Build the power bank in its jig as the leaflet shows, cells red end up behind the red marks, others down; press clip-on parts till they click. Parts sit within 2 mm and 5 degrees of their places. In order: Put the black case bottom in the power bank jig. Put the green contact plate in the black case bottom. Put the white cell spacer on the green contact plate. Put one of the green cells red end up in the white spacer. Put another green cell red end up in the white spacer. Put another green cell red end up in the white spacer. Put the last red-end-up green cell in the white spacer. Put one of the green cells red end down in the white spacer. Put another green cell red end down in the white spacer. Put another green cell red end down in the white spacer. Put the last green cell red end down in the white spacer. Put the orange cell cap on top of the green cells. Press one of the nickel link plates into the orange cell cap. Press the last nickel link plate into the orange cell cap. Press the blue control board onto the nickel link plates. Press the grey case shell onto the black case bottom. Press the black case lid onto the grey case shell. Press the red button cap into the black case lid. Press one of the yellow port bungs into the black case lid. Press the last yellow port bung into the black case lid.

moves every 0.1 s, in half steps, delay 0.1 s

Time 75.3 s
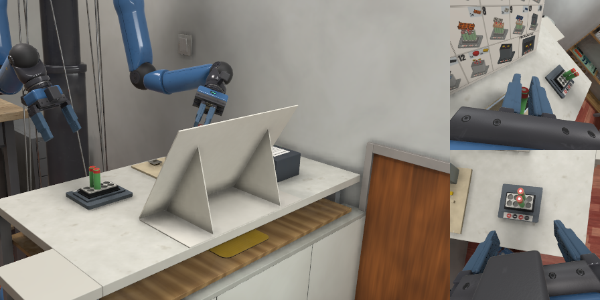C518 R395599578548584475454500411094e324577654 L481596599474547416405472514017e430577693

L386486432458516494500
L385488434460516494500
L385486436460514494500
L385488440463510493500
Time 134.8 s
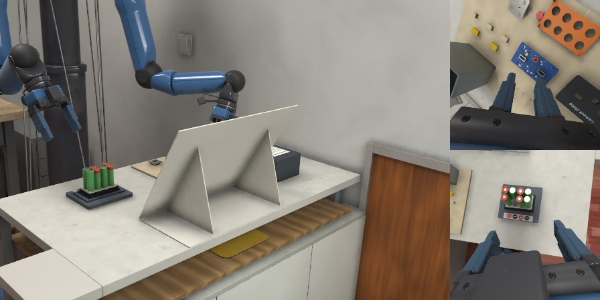C518 R395599578548584475453500412094e324578654 L502627648479594473542534584033e440575693

L602496571519534462500
L589498562519530468500
L570500550518526474500
L545508534514518483500
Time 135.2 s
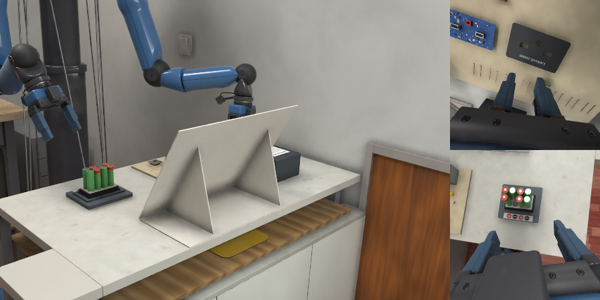C518 R395599578548584475453500412094e324578654 L522627663500599489566509575033e446574692

L526512520509512491500
L511508509
L504502502
L500500500500500498500
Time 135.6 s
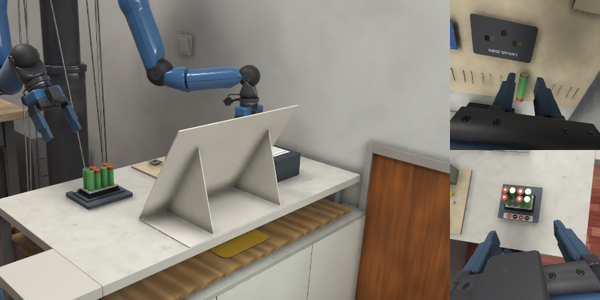C518 R395599578548584475453500412094e324578654 L527629667505600494572500570033e447573692

hold
hold
L493516505500498500494
L489532509
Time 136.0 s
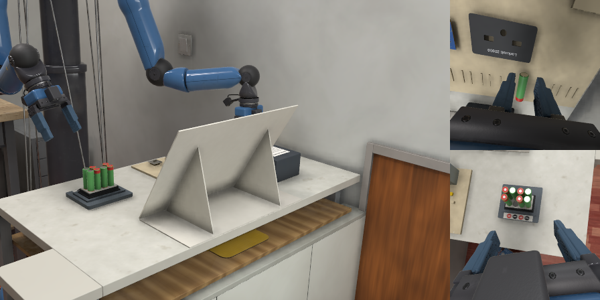C518 R395599578548584475453500412094e324578654 L527629667506600494572500570033e446574693

L493538505
L498536500500500500504
L500524498
hold
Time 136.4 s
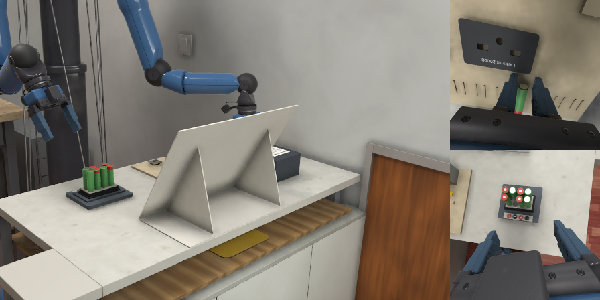C518 R395599578548584475453500412094e324578654 L526637668506600494571500570027e446574693

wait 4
L500500500500500500473
hold
hold
hold
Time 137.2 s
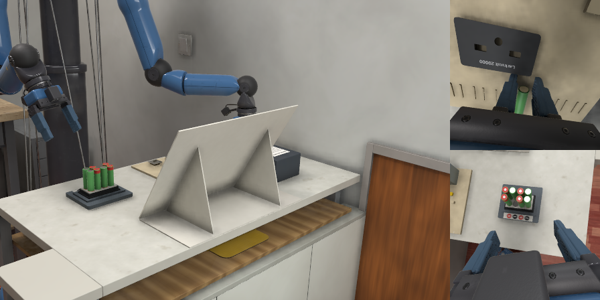C518 R395599578548584475453500412094e324578654 L526638668506600494571500570027e446574693

hold
hold
hold
hold
hold
